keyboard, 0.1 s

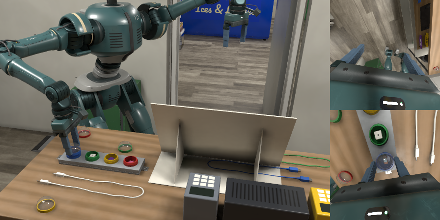R -316 660 1065, 14 99 -3, -21 0 -98, 51. L 302 397 1506, 0 100 0, -73 0 -69, 110. Base. Camera 1492, 0 43 90, 100 -1 0

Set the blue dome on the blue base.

R> f1 x2
